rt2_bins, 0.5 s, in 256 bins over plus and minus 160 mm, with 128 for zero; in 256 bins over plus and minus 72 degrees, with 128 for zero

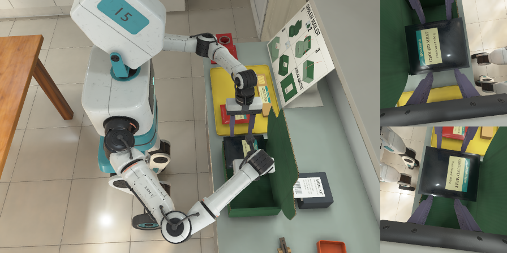R 476 -254 122, 0 31 -95, 100 0 0, 60. L 476 -92 120, -1 -27 -96, -100 0 1, 60. Base. Camera 288 -706 1179, -1 53 -85, 100 -4 -4

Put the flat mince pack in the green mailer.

0 139 71 121 128 128 128 136 140 71 122 124 127 128 136 128 128 128
